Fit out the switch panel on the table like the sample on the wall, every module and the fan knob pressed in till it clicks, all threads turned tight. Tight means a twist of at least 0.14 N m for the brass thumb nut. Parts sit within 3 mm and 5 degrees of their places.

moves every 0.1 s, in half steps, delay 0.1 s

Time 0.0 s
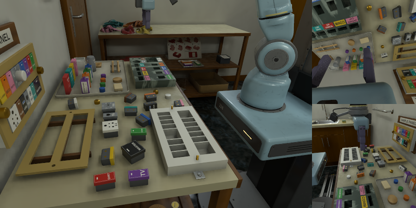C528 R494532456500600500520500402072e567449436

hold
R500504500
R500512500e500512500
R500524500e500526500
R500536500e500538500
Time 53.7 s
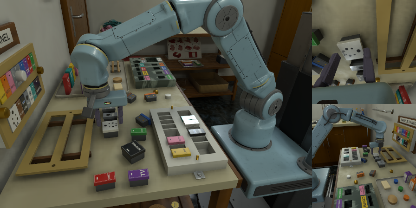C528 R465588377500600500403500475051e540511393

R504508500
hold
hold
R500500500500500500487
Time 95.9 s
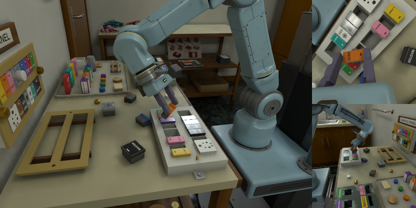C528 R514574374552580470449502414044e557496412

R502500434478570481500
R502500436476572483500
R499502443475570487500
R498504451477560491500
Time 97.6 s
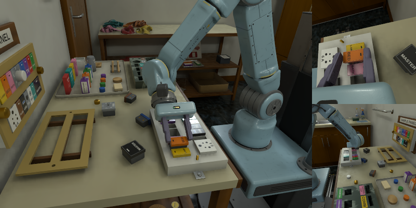C528 R514582353516556419402501481044e561495409

R499504508
R499504508502498500490
R499506506
R500508502
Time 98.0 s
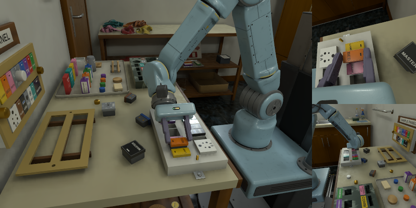C528 R514582354516555418402501481044e560495409

R500512500
R500516500
R500520500502500502500
R500526500
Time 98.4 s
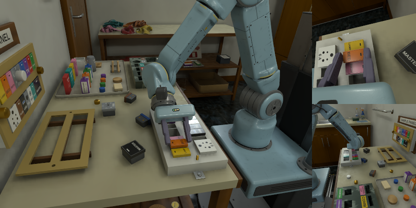C528 R514584354517555418402501481043e559495409

R500532500
R500534502
hold
hold
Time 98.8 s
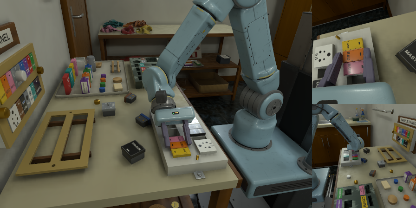C528 R514586354517554418402502481044e557496408

R502508500
R502502500503500504510
R502502500503500504507
hold
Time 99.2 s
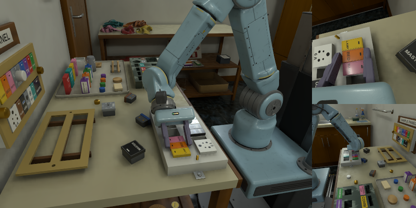C528 R514586354516555418402501481052e558496408

hold
R502502500502498500500
hold
hold
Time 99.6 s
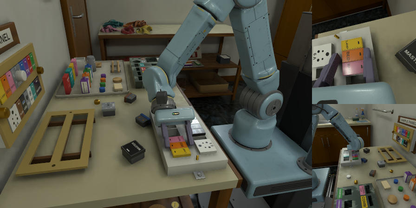C528 R514586354516556419402500481051e558496408

R502500500
hold
R502498500
R500486500
R498472502
R484468516506500501500
R466472532514500502500
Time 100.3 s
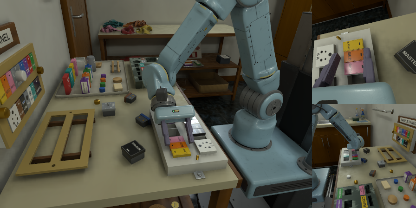C528 R514583354516557419402501481051e560495410

R448482548524498505500
R432494560532498506500
R425502570537498507500
R425502574537498507500
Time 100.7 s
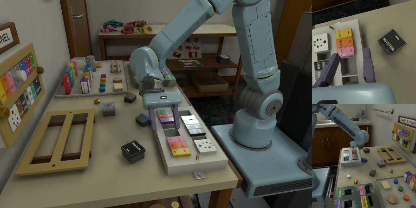C528 R501580365515571432402501480051e558496410

R423502573537500509500
R420504575537500509500
R423504573537498509500
R422506575537498509500
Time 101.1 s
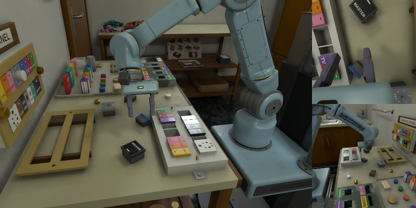C528 R484580381511588454402501479051e551500409

R422506575539498509500
R423504573539498509500
R425504570539498509500
R434508565537498509500
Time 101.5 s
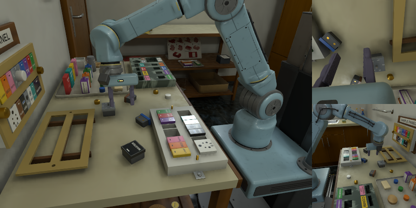C528 R469581395506597477403501477051e544504407

R450512546529498508500
R466514530519500506500
R484510516510500503500
hold
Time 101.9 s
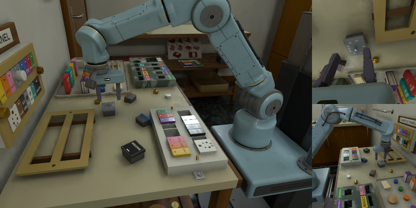C528 R458583406500600499403500477051e537511404

hold
hold
hold
R498514498
R498528496
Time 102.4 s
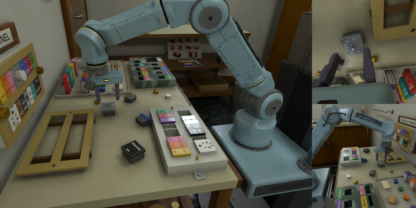C528 R457584406500600500403500476051e536511403

R500532496
R500524498
R502516500
R504508500
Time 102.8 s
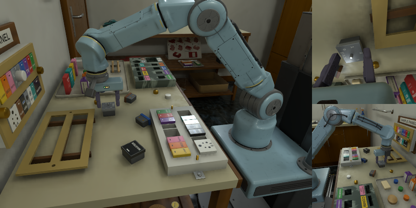C528 R457590406500600500403500476051e535513403

hold
hold
R500500500500500500486
hold
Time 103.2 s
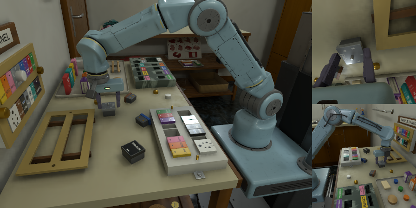C528 R458590406500600500403500476051e535512403

hold
hold
hold
hold
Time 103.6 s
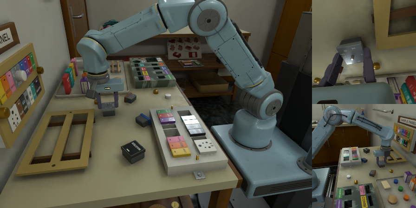C528 R458590406500600500403500476044e535512403

R500500500500500500490
hold
hold
hold
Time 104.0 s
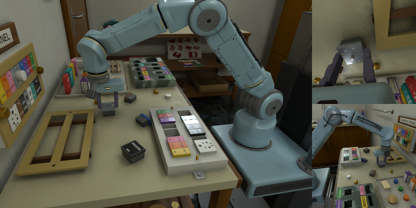C528 R458590406500600500403500476044e535512403

hold
R500486500
R502470498
R515454490
R531448478
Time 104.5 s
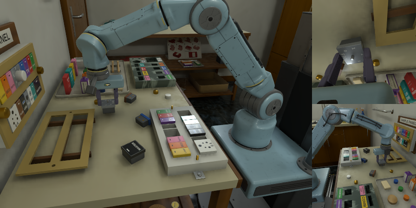C528 R459584405500600500403500476044e538510403

R555460462
R573478448500502498500
R584488440
R586492440500502500500
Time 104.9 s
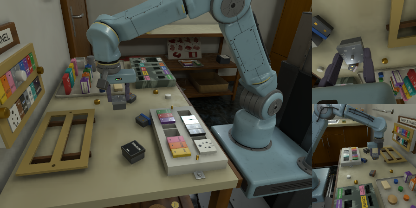C528 R471578397500600500403500477044e547504401

R586496440500502500500
R584498440
R582500439500502498500
R584500440
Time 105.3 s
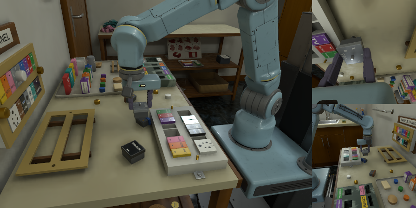C528 R490578384500600500402500478044e562496399

R582502441500502500500
R579504445500504500500
R562508455
R542512471
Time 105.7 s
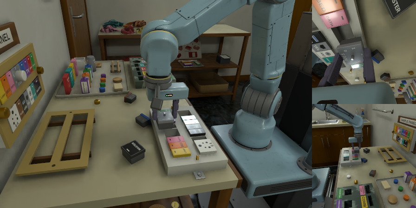C528 R508578371500600500402500481044e576491400

R520510486
hold
hold
hold
R500504498
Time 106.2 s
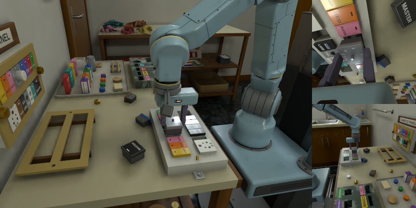C528 R511580369500600500402500481044e577491400

R500512498
R500516498
R500518500
R500522500
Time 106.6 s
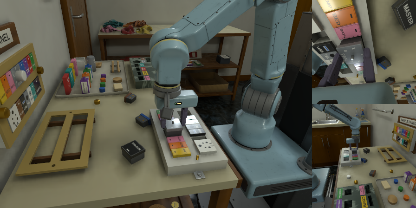C528 R511582369500600500402500481044e576492399

R500524500
R500526500
R500526500
R500524500
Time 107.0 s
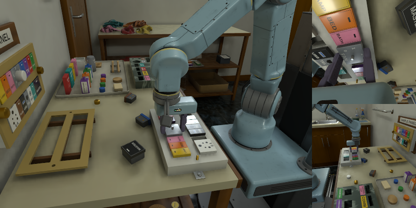C528 R511587369500600500402500481044e574493397

R500520500
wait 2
R500510500
R500502500500500500510
R500500500500500500507
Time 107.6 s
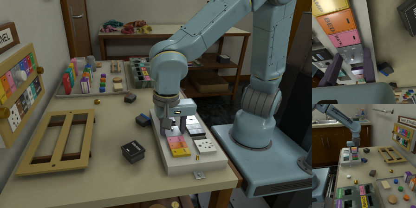C528 R511588369500600500402500481044e574493397

hold
hold
hold
hold
R500486500
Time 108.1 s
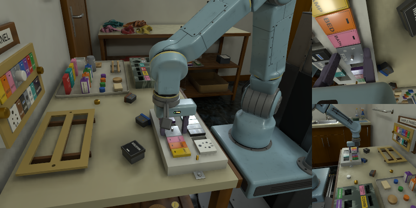C528 R511588369500600500402500481051e574493397

R496472498500498500500
R480466485500490500500
R461474471500480500500
R439484454500468500500
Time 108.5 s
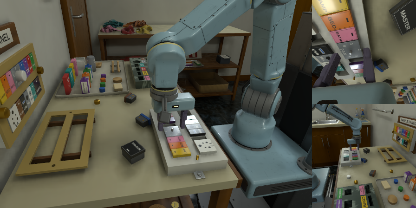C528 R508582367500600500403500476051e574492398

R424494445500460500500
R420502442500456500500
R424504445500458500500
R443510459500468500500
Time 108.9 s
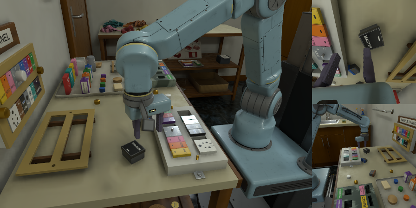C528 R493581355501600500414501448051e562499389

R463516473500476502500
R483510488498488502500
hold
hold
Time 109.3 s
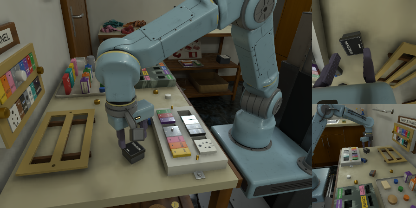C528 R486583350500600500423500437051e554505385

hold
R502514500
R502526502502500500500
R502530502
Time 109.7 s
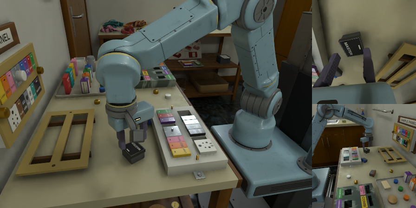C528 R486586350500600500423500437051e554506384

R500524500
R502516500
R504508502
hold
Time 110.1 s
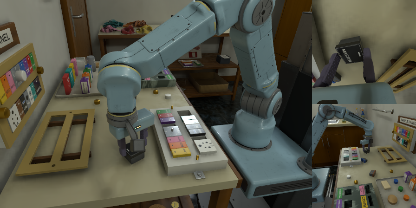C528 R486590350500600501423501437051e553507384

hold
R500500500500500500486
hold
hold
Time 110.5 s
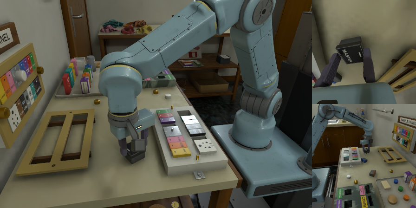C528 R487590351500600501423501437045e553506384

hold
hold
hold
R500500500500500500490
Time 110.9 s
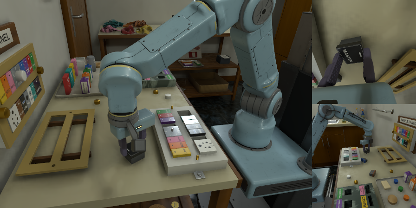C528 R487590351500600501423501437044e553506384

hold
hold
hold
hold
R500486500
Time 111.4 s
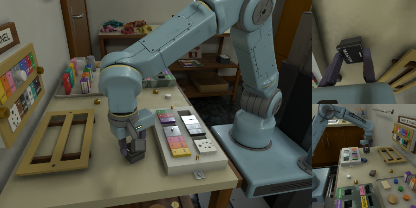C528 R487590351500600501423501437044e553506384

R502468502
R511454511
R521450525
R539458547500504500500
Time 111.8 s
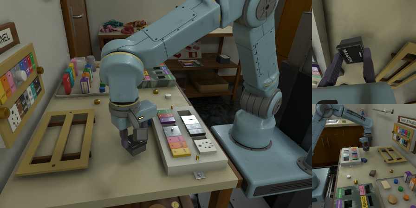C528 R488583352500600501423501437044e556504386

R552476567500508500500
R560488574500514500500
R562494574500518500500
R562496574500522498500
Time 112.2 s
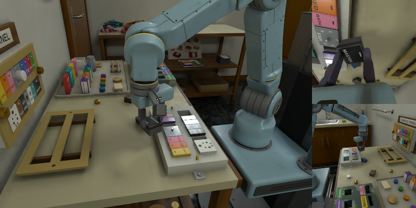C528 R499578367500600500418500443044e566496396

R562498574500526498500
R562498574500528500500
R562500574500530500500
R556502571500530498500
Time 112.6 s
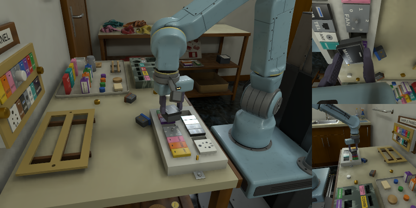C528 R512577383500600500409500460044e578489407

R553504565502530498500
R540508549502524500500
R526512531500516500500
R510508513
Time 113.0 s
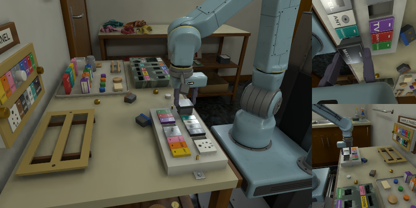C528 R522579395500600500402500478044e588486418

R502502504500502500500
R500500500
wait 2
R500506500502500500500
R500512500
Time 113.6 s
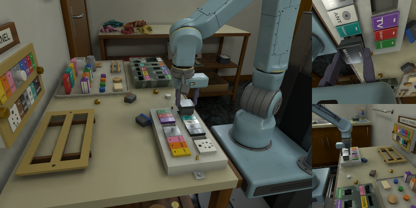C528 R523580396500600500402500480044e589486419

R500518498502500498500
R500518500
R500522500
R500524500
